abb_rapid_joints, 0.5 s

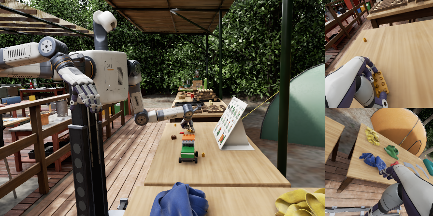R joints 82 115 -71 131 -92 61 -160, 359 -450 356, 0 0 -100, 100 0 0, 96, tips 15 -12 123, 21 106 124, 4 106 125, -13 107 122, -28 104 102. L joints -5 16 35 93 -25 -92 112, 293 643 15, 22 28 -93, 79 -62 0, 35, tips 15 -12 113, 15 -81 113, 6 -44 71, -10 -40 62, -22 -40 56. Torso joints 729. Base. Camera 967 -1036 468, -47 87 -15, 88 47 -4
T_ROB_R: MoveAbsJ [81.9,115.0,-71.4,131.2,-91.7,61.0,-160.2], vmax, fine, tool0;
T_ROB_R: g_MoveTo 96.0;
T_ROB_R: Set_thumb [15.0,-12.0,123.1];
T_ROB_R: Set_index [21.1,105.6,124.2];
T_ROB_R: Set_middle [4.0,106.3,125.3];
T_ROB_R: Set_ring [-12.5,106.7,121.6];
T_ROB_R: Set_little [-28.1,104.4,102.2];
T_ROB_L: MoveAbsJ [-4.8,16.4,35.4,92.8,-25.4,-91.7,111.8], vmax, fine, tool0;
T_ROB_L: g_MoveTo 34.8;
T_ROB_L: Set_thumb [15.5,-12.5,112.8];
T_ROB_L: Set_index [15.5,-80.9,113.2];
T_ROB_L: Set_middle [6.3,-43.6,70.7];
T_ROB_L: Set_ring [-9.5,-40.5,62.1];
T_ROB_L: Set_little [-21.6,-39.6,56.5];
Set_torso [728.7];
Set_base [0.0,0.0,0.0];

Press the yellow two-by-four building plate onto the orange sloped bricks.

T_ROB_R: MoveAbsJ [81.9,115.1,-71.4,131.2,-91.7,61.0,-160.3], vmax, fine, tool0;
T_ROB_L: MoveAbsJ [-4.4,17.9,36.5,99.1,-24.6,-98.0,107.7], vmax, fine, tool0;
T_ROB_L: g_MoveTo 19.7;
T_ROB_L: Set_thumb [15.4,-21.8,110.0];
T_ROB_L: Set_index [16.3,-71.5,110.8];
T_ROB_L: Set_middle [6.3,-43.6,66.6];
T_ROB_L: Set_ring [-10.5,-41.5,59.2];
T_ROB_L: Set_little [-21.5,-40.8,54.0];
Set_base [0.0,0.1,0.0];
